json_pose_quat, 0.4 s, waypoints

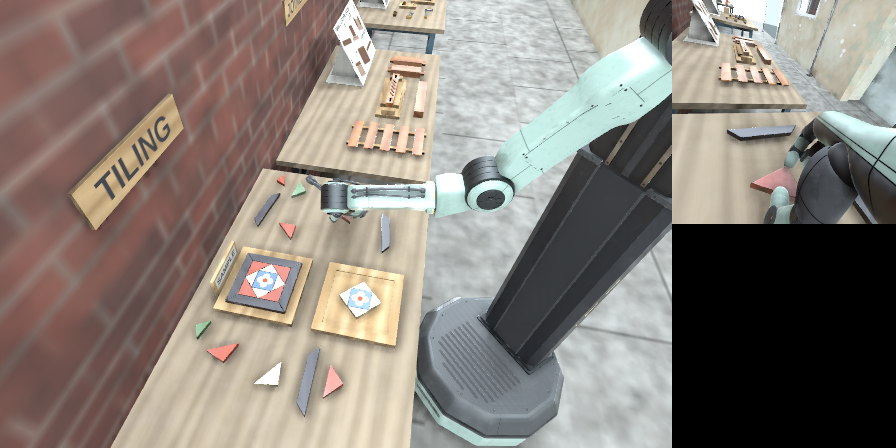R 428 -432 45, 7 -33 -94, -98 -19 0, 18, tips 22 30 129, 23 80 131, 8 54 76, -13 51 68. Base. Camera 861 268 894, -34 -59 -74, -87 49 0
{"arm": {"position": [0.428, -0.432, 0.045], "rotation": [0.107, 0.761, -0.626, 0.134], "gripper": 0.018, "thumb": [0.022, 0.030, 0.129], "index": [0.023, 0.080, 0.131], "middle": [0.008, 0.054, 0.076], "ring": [-0.013, 0.051, 0.068]}, "base": [0.000, 0.000, 0.000]}

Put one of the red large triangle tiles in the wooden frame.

{"arm": {"position": [0.468, -0.362, 0.056], "rotation": [0.076, 0.882, -0.438, 0.156], "gripper": 0.002, "thumb": [0.022, 0.039, 0.126], "index": [0.025, 0.071, 0.127]}}
